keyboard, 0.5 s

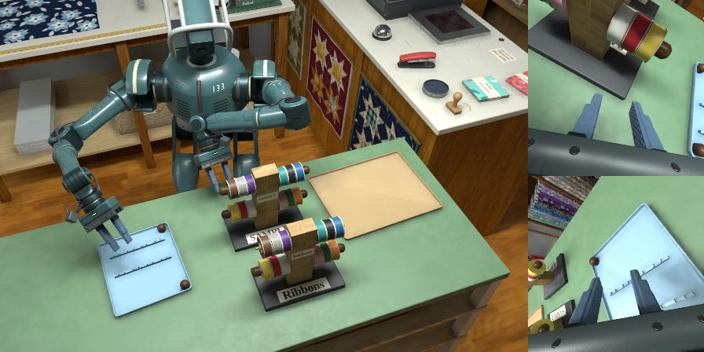R -404 1103 785, 54 66 -52, -81 57 -13, 39. L -133 1123 1013, 32 72 -61, -82 -11 -56, 39. Base. Camera 1219, 0 73 69, 100 1 0

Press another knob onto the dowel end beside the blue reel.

R> d13 f5 s7 k2 q1 j3 L> a53 f9 s24 i1 e2 l1
